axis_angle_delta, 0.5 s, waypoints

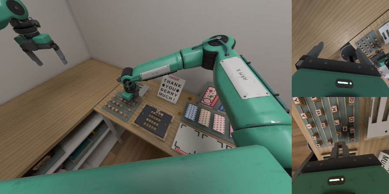R 526 32 54, 0 0 -100, 81 -59 0, 13. L 644 413 298, 0 0 -100, 0 -100 0, 110. Camera 133 -7 561, 64 -8 -76, -12 -99 0

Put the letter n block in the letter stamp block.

right position: -4.4 -8.4 2.8; rotation: -0.89 0.44 -0.14 0.2; gripper: 0.8
left position: 0.0 -0.1 0.0; rotation: 0.78 -0.62 0.08 0.1
